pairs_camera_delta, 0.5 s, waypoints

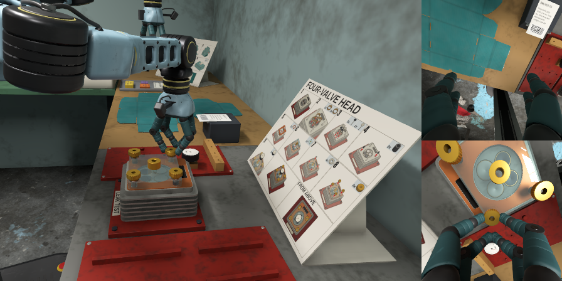R -87 13 725, -7 92 38, -95 -17 25, 19, tips 19 -17 130, 19 18 130, -19 5 130, -19 -5 130. L -205 -326 1067, -7 92 38, 48 37 -80, 112, tips 19 66 131, 19 -66 131, -19 -66 131, -19 66 131. Base. Camera 1213, 7 -92 -38

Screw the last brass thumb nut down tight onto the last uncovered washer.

R: position x=+4 y=+0 z=-2 rotation rx=-0.8 ry=+12.8 rz=+5.4 grip=-14 thumb thumb_x=+0 thumb_y=+26 thumb_z=-13 index index_x=+0 index_y=-39 index_z=-24 middle middle_x=+0 middle_y=-34 middle_z=-27 ring ring_x=+0 ring_y=+34 ring_z=-27 | L: position x=-1 y=+0 z=+0 rotation rx=+0.0 ry=+0.0 rz=-0.1 | base forward=+0 left=+0 turn_left=+0.0
